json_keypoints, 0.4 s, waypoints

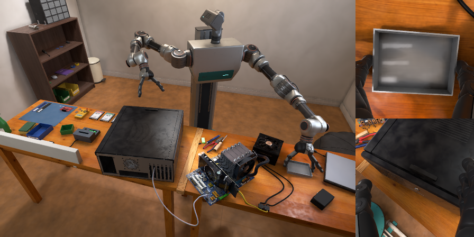R 285 -480 278, 73 15 -66, 22 -97 2, 126, tips 0 -75 145, 23 74 147, 0 74 147, -23 74 147. L 823 263 19, 37 -20 -91, -46 -89 0, 120, tips 0 70 146, 23 -103 129, 0 -68 147, -23 -103 129. Base. Camera 1468 -545 944, -79 15 -60, 19 98 0
{"right": {"points": [197.2, -498.0, 357.9, 268.9, -408.7, 276.4, 301.3, -551.1, 279.9], "thumb": [0.0, -75.4, 145.1], "index": [23.0, 73.7, 146.7], "middle": [0.0, 73.7, 146.7], "ring": [-23.0, 73.7, 146.7]}, "left": {"points": [778.1, 286.6, 127.8, 790.6, 200.6, 19.4, 855.4, 324.9, 18.9], "thumb": [0.0, 70.1, 145.5], "index": [23.0, -102.9, 128.8], "middle": [0.0, -67.7, 147.0], "ring": [-23.0, -102.9, 128.8]}, "base": [0.0, 0.0, 0.000]}

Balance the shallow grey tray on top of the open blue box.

{"right": {"points": [197.3, -498.0, 357.8, 268.9, -408.8, 276.4, 301.3, -551.2, 279.8], "thumb": [0.0, -75.3, 145.1], "index": [23.0, 73.6, 146.8], "middle": [0.0, 73.6, 146.8], "ring": [-23.0, 73.6, 146.8]}, "left": {"points": [778.2, 286.5, 127.9, 794.8, 208.5, 19.4, 851.3, 316.8, 18.9], "thumb": [0.0, 65.2, 146.5], "index": [23.0, -98.9, 132.8], "middle": [0.0, -56.4, 148.6], "ring": [-23.0, -98.9, 132.8]}}
